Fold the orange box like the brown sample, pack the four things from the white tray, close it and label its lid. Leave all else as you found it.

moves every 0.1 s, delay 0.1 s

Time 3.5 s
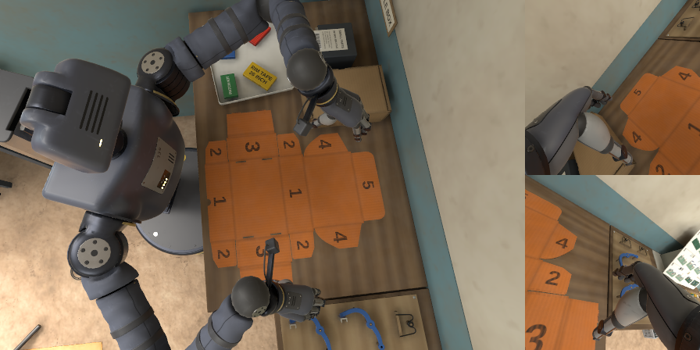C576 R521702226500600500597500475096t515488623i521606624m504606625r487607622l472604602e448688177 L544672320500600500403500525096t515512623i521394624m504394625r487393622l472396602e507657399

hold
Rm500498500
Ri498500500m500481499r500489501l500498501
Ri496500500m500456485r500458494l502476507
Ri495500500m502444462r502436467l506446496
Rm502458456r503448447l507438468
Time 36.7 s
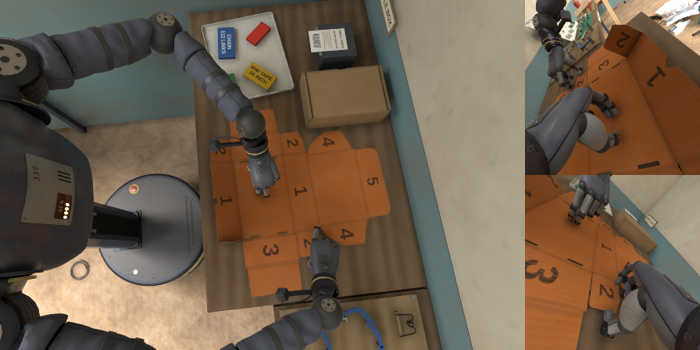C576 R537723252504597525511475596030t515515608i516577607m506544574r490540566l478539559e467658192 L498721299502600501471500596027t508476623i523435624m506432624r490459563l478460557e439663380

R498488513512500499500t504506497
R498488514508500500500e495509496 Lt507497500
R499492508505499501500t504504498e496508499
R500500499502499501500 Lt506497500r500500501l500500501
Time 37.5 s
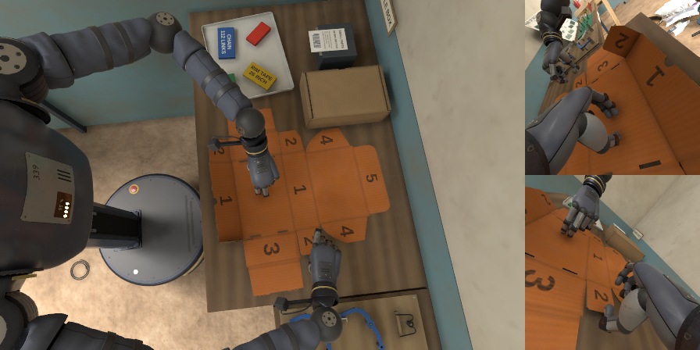C576 R537718252504593535511465593024t518520605i516577607m506544574r490540566l478539559e464661189 L497721299502600500471500596028t509476623i523435624m506432624r490459562l479460556e439663380

R503515498490500502500 Lt507490500m500501500r500500497l501499498
R503506499496500501500 Lt507492500i500499501m500499501r500499497l501499498
Lt506494500m500498501l500499498
R502502500 Lt506496501i500499501r500499500
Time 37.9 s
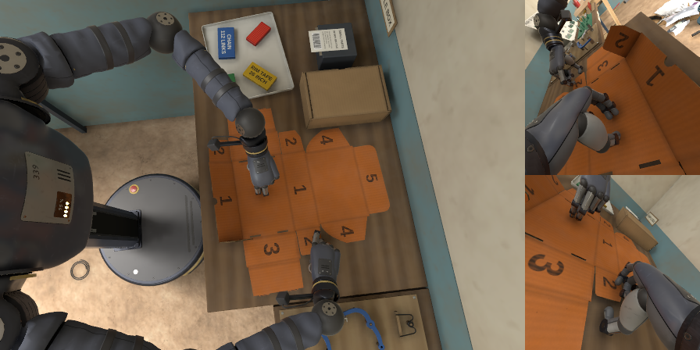C576 R537724249503598521512479597027t516518606i516577607m506544574r490540566l478539559e466660192 L497721299502600501471500596026t509475623i523434624m506434624r490459558l479459553e439663380

R502502501 L496520501t506497500i500497501m500498500r500500502l500501501
Lr500500503l501501502
R503502502498499501500 Lt506498501r500501503l501501503
R504501504493498501500 Lm500498501r500501503l500501503
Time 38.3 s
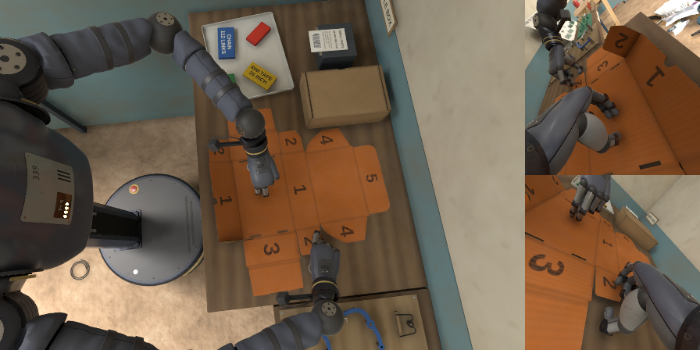C576 R537724249503598520512479597027t516518606i516577607m506544574r490540566l478539559e466659192 L497721299502600501471500596028t509476623i523435624m506432624r490458559l479459553e440663380

R504503506492498501500 Lt507497501m500499501
R503506506
R502509504
R502508504
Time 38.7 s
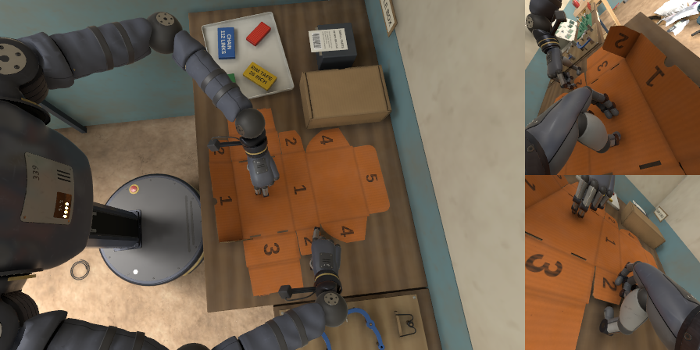C576 R537725251501599512510487599027t516518606i516577607m506544574r490540566l478539559e468658195 L497721299502600501471500596028t509476623i523435624m506432625r490459562l478460556e440663380

R501506506 Lt506498501
R500506507 Lr500500501l501500501
R500506508 Li501496501
R500506508 Lt506499501r500500502
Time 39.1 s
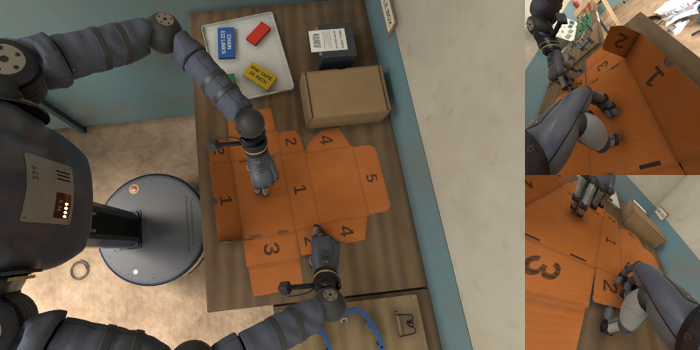C576 R537725253502599512510488599027t516518606i516577607m506544574r490540566l478539559e468658197 L497721299502600501471500596028t509476623i523435624m506432625r490459562l478460557e440663380

R500505508 Lm500499500l500500501
R500504508502499501500
R500501508504499500500t501501500
R501498506505500500500
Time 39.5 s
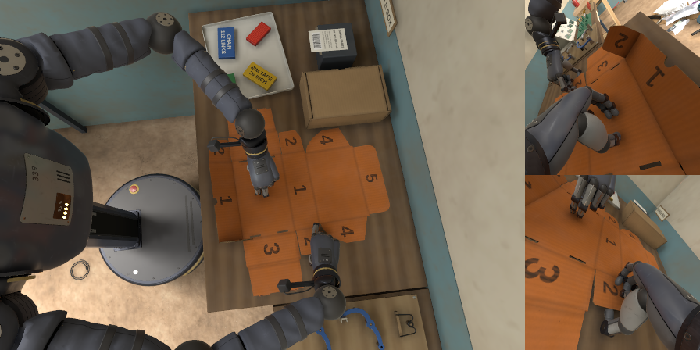C576 R537725254501599513510487599028t516517607i516577607m506544574r490540566l478539559e468658197 L497721299502600501471499596028t509477623i523435624m506432624r491459564l479461558e440663380

R502495502508500500500 Lt506498501
R502493501512500499500 Lt506497500i500497501
R501493501514500499500 Lr500500499l500500499
R501491502514500499500 Lr499500498
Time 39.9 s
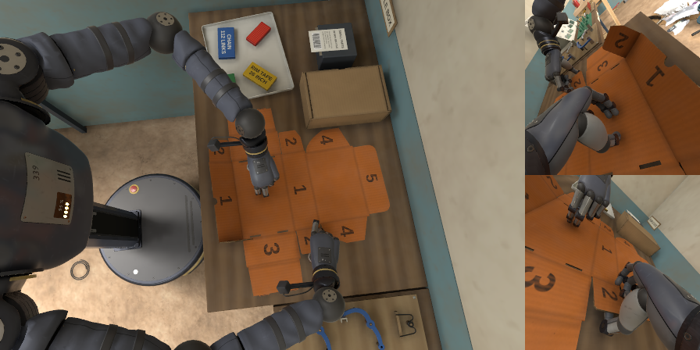C576 R537723257502597524509476597028t516517607i516577607m506544574r490540566l478539559e467661195 L497721299502600501471500596028t509476623i523434624m506431625r491459564l479461558e439663380

R501489504512500499500e496504494 Lt507494500i500498501m500501500l500500498
R501488506509500499500e498500494 Lt507492500i500499501m500502500r500500497l501499498
R502490501505500500500 Lt507490500i500500501m500503500l501499498
R504494491t500501499 Lr500500497l501499498
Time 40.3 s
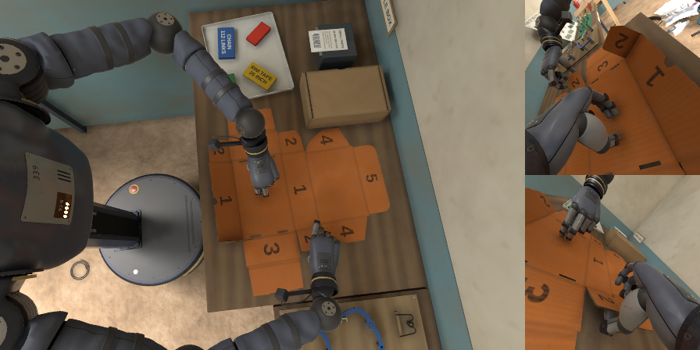C576 R536718259504591540508459591028t516517607i516577607m506544574r490540566l478539559e465663193 L497721299502600500471500596028t509476623i523435624m506432624r490460562l478460556e439663380

R505502483497500501500 Lt507492500i500499501m500501500r500500497l500500498
R505512483492500501500 Lt507495500i500498500m500499500r500499498l500500498
R505519489487500502500 Lt507496500m500498500l500500499
R504523494484500502500 Lt507497500m500498500r500499501l500500501
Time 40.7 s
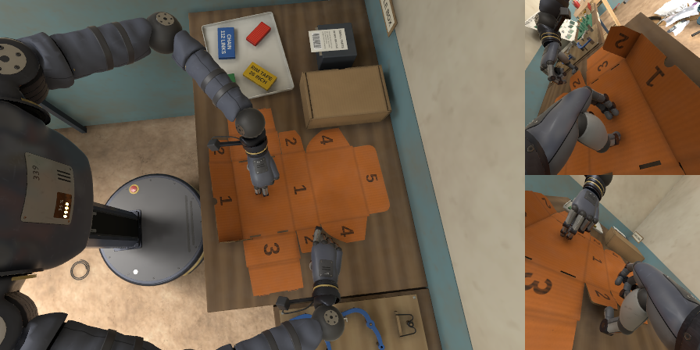C576 R537717253504593537509462592027t516518606i516577607m506544574r490540566l478539559e465662191 L497721299502600500471500596027t509476623i523435624m506434624r490459559l479460553e439663380

R503519498487500501500t500499500 Li500497501m500498501r500500502l500500502
R503510499493500501500 Lt506498501r500500503l500501503
Lt507497501
Lt507496501i500498501m500499500
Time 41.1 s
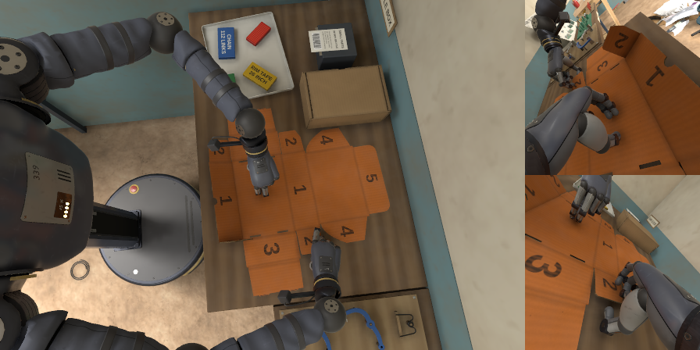C576 R537724251502598521509479597027t516518606i516577607m506544574r490540566l478539559e467660195 L497721299502600501471500596028t509476623i523434624m506433624r490459561l478460555e439663380

Ll501500500
hold
R502503500 Lt507497501i500497501
hold
R502503500 Lt507498501m500499501
